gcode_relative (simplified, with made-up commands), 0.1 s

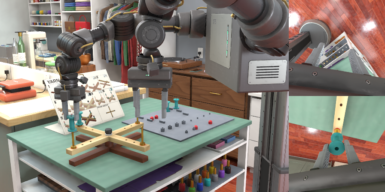R 659 -177 201, 0 0 -100, -91 41 0, 35. L 401 259 336, 0 0 -100, 96 -27 0, 60. Base. Camera 509 1138 600, -10 -97 -24, -99 11 -1

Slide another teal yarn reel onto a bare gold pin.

T1 G91 G1 X-0.5 Y0.4 Z-6.4 A0.0 B0.0 C0.0 S0.0
